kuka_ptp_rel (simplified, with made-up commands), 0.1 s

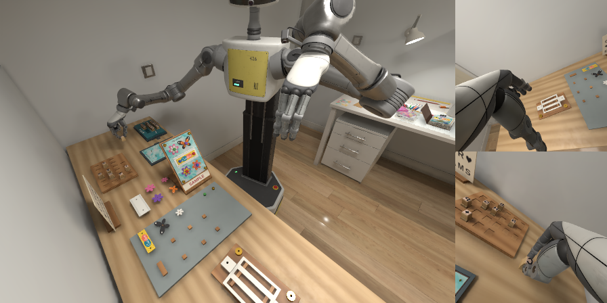R joints 5 50 4 104 34 -73 28, 568 -583 111, 0 -1 -100, 95 -31 0, 4, tips 16 37 134, 17 65 135, 7 48 68, -11 46 60. L joints 55 71 -15 122 73 -103 50, 593 356 474, 0 0 -100, -100 0 0, 104, tips 9 10 133, 25 -112 135, 7 -113 135, -11 -113 131. Torso joints 796. Base. Camera 1015 451 712, -65 -43 -63, -52 85 -4

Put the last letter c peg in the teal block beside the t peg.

R: PTP_REL {A1 -3.83, A2 0.46, A3 2.65, A4 2.50, A5 1.16, A6 0.34, A7 -0.53}
R: GRIP(0.0)
